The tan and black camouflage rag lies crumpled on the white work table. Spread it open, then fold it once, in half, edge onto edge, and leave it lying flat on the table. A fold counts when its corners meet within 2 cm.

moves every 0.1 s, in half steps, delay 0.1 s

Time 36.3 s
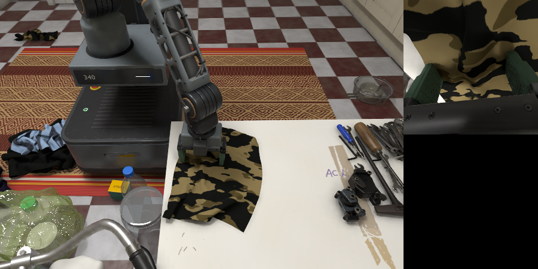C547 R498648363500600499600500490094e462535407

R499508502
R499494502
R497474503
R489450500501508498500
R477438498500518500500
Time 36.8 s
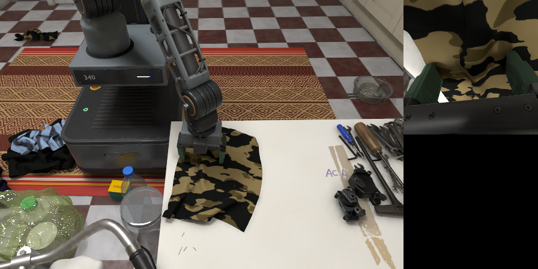C547 R497645364500600500600500490094e461533408

R458440499500536500500
R444448501500548500500
R442458500502548501500
R453468500502540501500
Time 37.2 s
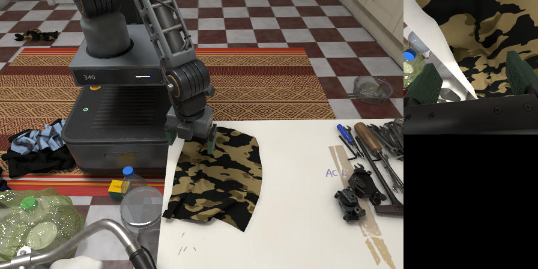C547 R489633364500600499595499467094e454523412

R472482500500524500500
hold
hold
hold
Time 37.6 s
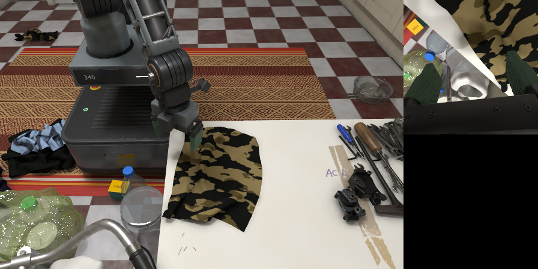C547 R483628364500600500587499450094e449519414

R516512508502488501468
R534520517502478501500
R543526522500474500500
R543524522498474499500
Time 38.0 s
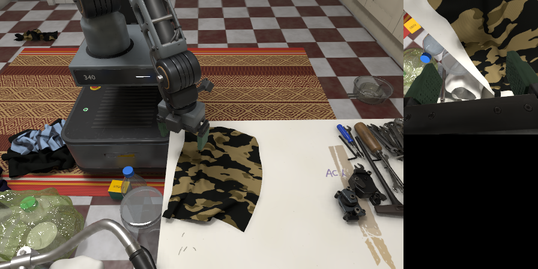C547 R487630366500600500591500459091e452520414

R542528520500476500500
R540530519500478500500
R532538516500480500500
R526542512500484500500
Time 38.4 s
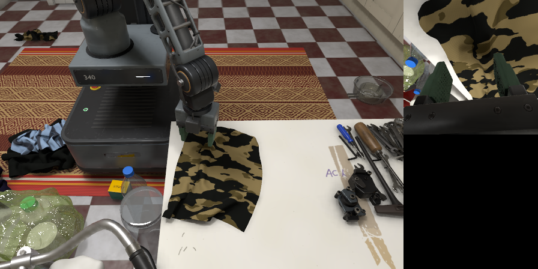C547 R496636370500600500597500476062e458524414

R514546507500492500500
R505546504
R502542501
R501534498
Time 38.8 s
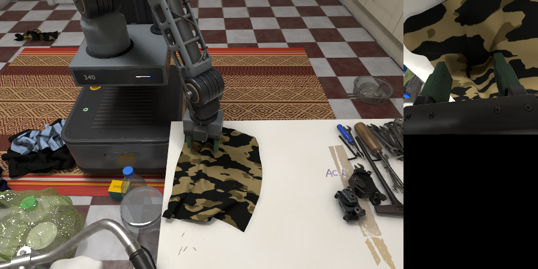C547 R499645372499600500598501481062e462530412

R500520500
hold
hold
R493508485502500501523
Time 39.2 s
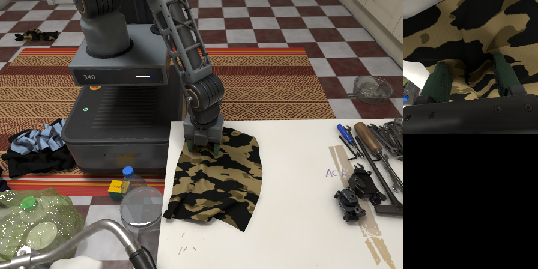C547 R499648372500600500598500481062e463532411

R490508471
R489508462
R488508463
R491508478
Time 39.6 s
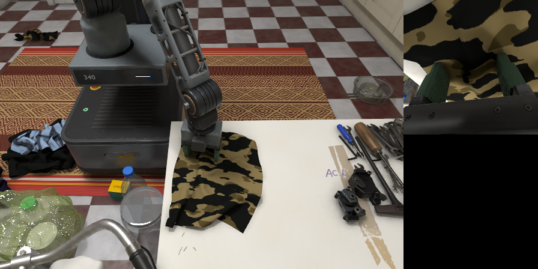C547 R497648366500600500598500481075e462534409

R495508492
hold
R498504499
R498488499
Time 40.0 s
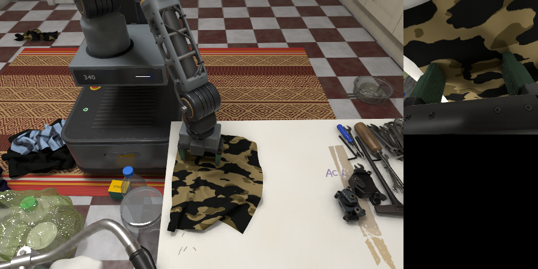C547 R497648364500600500598500481084e462535407

R500466500500504500500
R509448504498522499500
R522448510500542500500
R530460511500556500500
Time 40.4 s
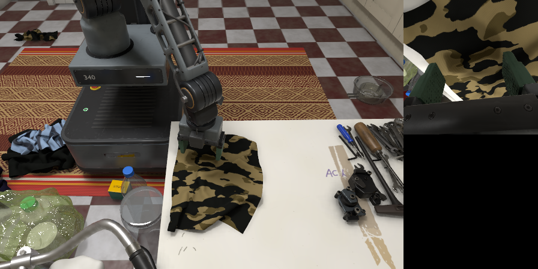C547 R498640364500600500596500471085e460531409

R534476513500564500500
R536482513500568500500
R534484513500568500500
R536484513500568500500
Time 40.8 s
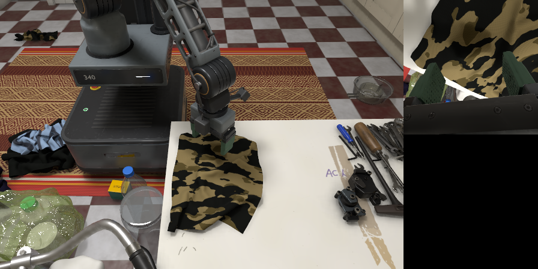C547 R505634367500600500572500430085e462528413

R534484513500568500500
R534484513500568500500
R532486512500564500500
R520492510500540500500
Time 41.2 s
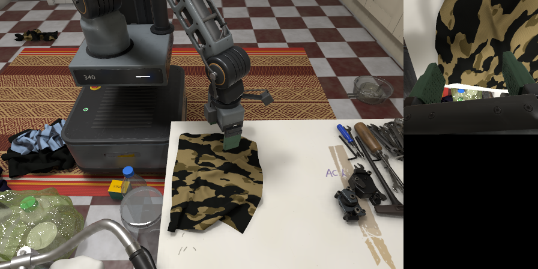C547 R512630370500600500529500404085e464528416

R507498503
R500502500501502498500
R500504500
hold
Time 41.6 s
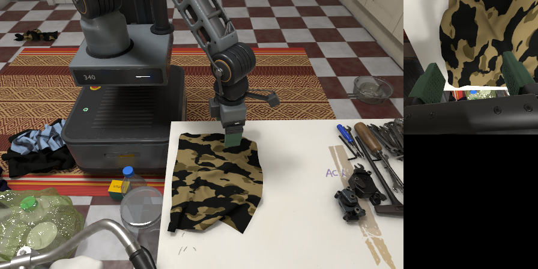C547 R514629370500600500518500402085e465528417

R502502501500504500500
R517506506502526501500
R531512514502548501500
R539516517502558501500
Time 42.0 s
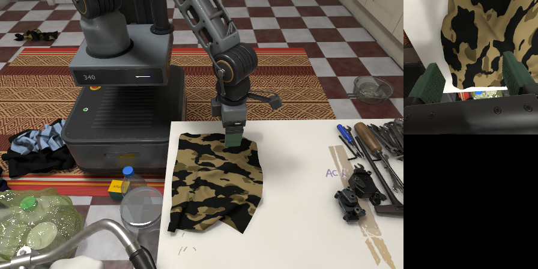C547 R516630371500600501505501400085e466529417

R539514517502560501500
R541514515503562499500
R541514515501562498500
R539514515501562498500
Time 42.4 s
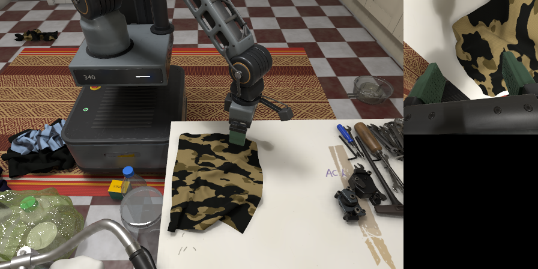C547 R525632375500600502461502408085e471533417

R539514517501562498500
R539512517501560498500
R541514517503560499500
R541514515503562497500
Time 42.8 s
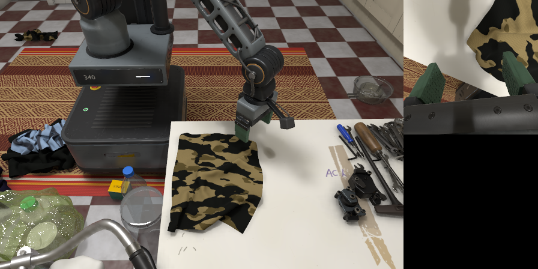C547 R533635378502600502425503434085e475538419

R539514515501562496500
R539512515499560497500
R536512513501554498500
R522508508501532498500
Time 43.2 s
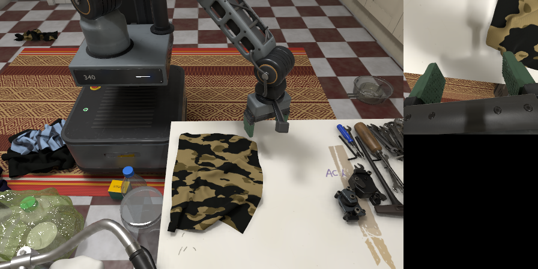C547 R542637381504600501404505473085e479542420

R507504503500512500500
hold
hold
R500514496
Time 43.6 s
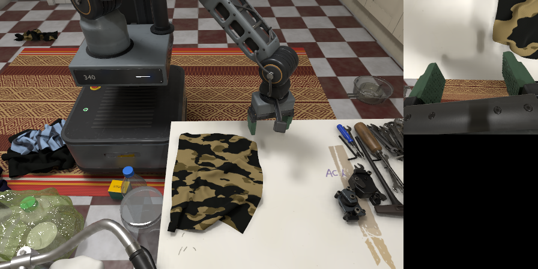C547 R544638382505600501402505483085e480544421

R502528490
R502536488
R504534491
R502532494
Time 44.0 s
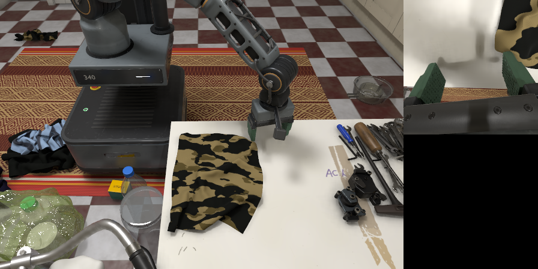C547 R544643380504600501402505482085e481548419

R501530498
R500518500
R500508500
hold
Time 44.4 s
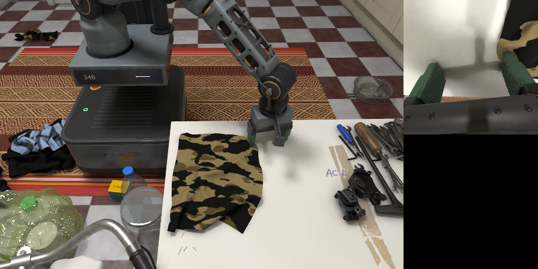C547 R544647380504600501402505482085e482552418

hold
R509506493501522498500
R519506484501542498500
R522506482501552498500
R519506484501552498500
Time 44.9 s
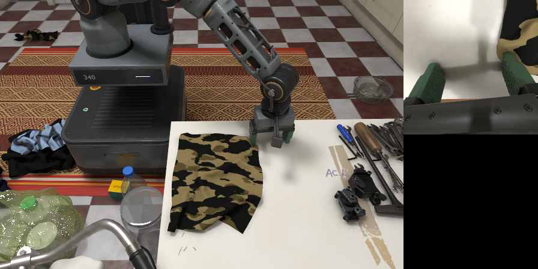C547 R546647378504600500400505497085e483555418

R518506487499552497500
R513506488498554499500
R512506492500554500500
R508506495501554498500
